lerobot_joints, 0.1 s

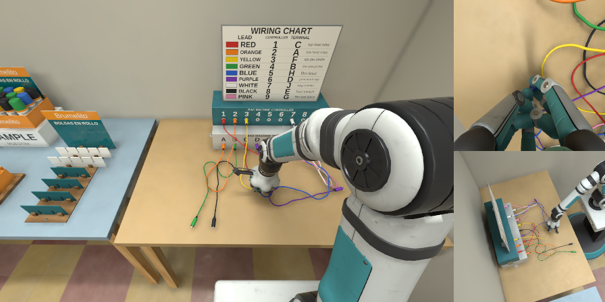R joints -8 10 130 1 32 67, 482 61 884, 14 3 -99, 49 -87 4, 19, tips 0 25 106, 15 -10 150, 7 14 150, 4 -11 125, 23 10 79. Torso joints 608. Base. Head 0 45. Camera 23 187 1557, 71 0 -71, 0 -100 0
{"j1.pos": -7.7, "j2.pos": 9.9, "j3.pos": 129.8, "j4.pos": 1.1, "j5.pos": 32.3, "j6.pos": 67.3, "grip.pos": 12, "thumb_x.pos": 0.0, "thumb_y.pos": 24.8, "thumb_z.pos": 105.9, "index_x.pos": 15.4, "index_y.pos": -10.0, "index_z.pos": 150.4, "middle_x.pos": 7.1, "middle_y.pos": 14.2, "middle_z.pos": 149.8, "ring_x.pos": 4.3, "ring_y.pos": -11.1, "ring_z.pos": 124.7, "little_x.pos": 23.5, "little_y.pos": 9.5, "little_z.pos": 78.8, "t1.pos": 608.4, "forward.pos": 0.0, "left.pos": 0.0, "turn_left.pos": 0.0, "pan.pos": 0.1, "tilt.pos": 45.0}

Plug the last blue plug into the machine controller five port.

{"j1.pos": -7.8, "j2.pos": 9.9, "j3.pos": 129.6, "j4.pos": 0.9, "j5.pos": 32.4, "j6.pos": 68.0, "grip.pos": 15, "thumb_x.pos": 0.0, "thumb_y.pos": 27.6, "thumb_z.pos": 100.2, "index_x.pos": 15.1, "index_y.pos": -5.1, "index_z.pos": 149.8, "middle_x.pos": 5.6, "middle_y.pos": 7.7, "middle_z.pos": 146.7, "ring_x.pos": 12.0, "ring_y.pos": -16.9, "ring_z.pos": 112.7, "little_x.pos": 21.1, "little_y.pos": 6.9, "little_z.pos": 91.7, "t1.pos": 608.4, "forward.pos": 0.0, "left.pos": 0.0, "turn_left.pos": 0.0, "pan.pos": 0.0, "tilt.pos": 45.0}
